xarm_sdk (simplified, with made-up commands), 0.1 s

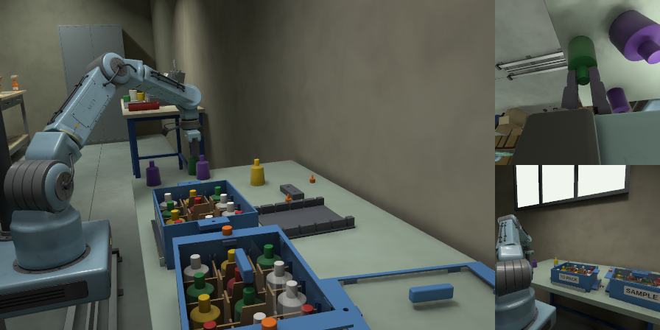R 482 470 78, 1 0 -100, 0 -100 0, 15. Base. Camera 253 -996 401, 27 93 -25, 95 -29 -4
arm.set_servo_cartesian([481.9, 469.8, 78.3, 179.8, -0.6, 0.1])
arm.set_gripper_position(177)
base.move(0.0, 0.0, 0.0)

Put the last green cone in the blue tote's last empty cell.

arm.set_servo_cartesian([482.4, 468.0, 96.8, 179.8, -0.6, 0.1])
arm.set_gripper_position(4)
